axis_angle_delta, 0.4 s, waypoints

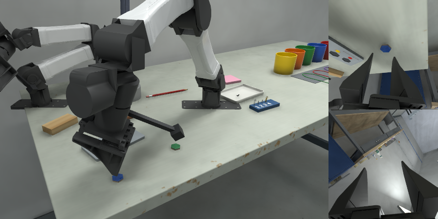R 264 -315 123, 96 11 -24, 0 91 42, 75. L 443 63 38, -6 -36 -93, 100 -6 -4, 42. Camera 869 185 374, -90 -5 -44, -5 100 -1

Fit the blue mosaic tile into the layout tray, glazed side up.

left position: -0.5 0.3 0.0; rotation: 0.40 0.55 -0.73 1.7
